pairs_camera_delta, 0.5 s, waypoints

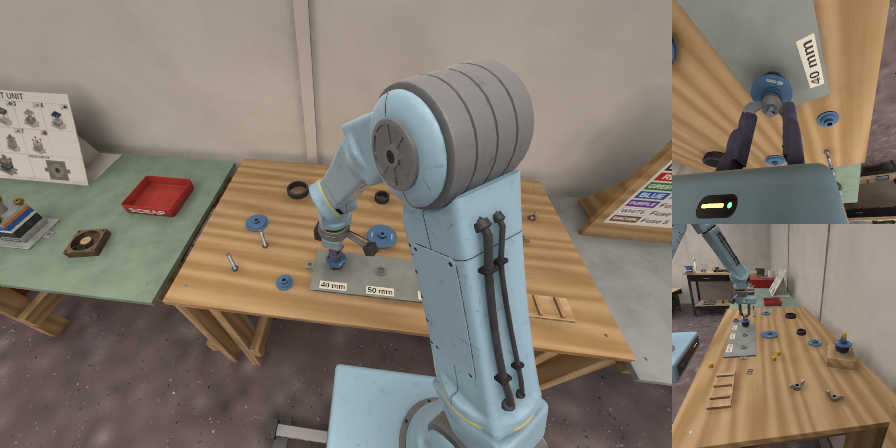R -4 75 685, 0 66 75, -31 71 -63, 32. Base. Camera 653, 0 -66 -76

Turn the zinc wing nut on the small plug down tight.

position x=-10 y=-9 z=+9 rotation rx=+0.0 ry=+42.5 rz=+48.7 grip=-1 | base forward=+0 left=+0 turn_left=+0.0
